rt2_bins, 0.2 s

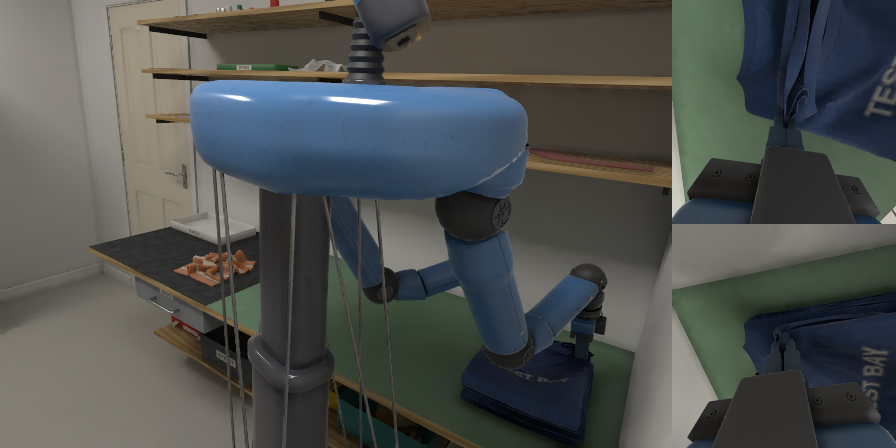R 625 -245 131, 24 -3 -97, -93 -29 -22, 7. L 562 -41 131, 24 -3 -97, -93 -29 -22, 5. Base. Camera -512 -602 758, 60 74 -30, 78 -62 4

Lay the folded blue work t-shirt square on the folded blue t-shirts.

0 135 130 122 125 133 128 243 135 130 122 126 134 128 255 128 128 128
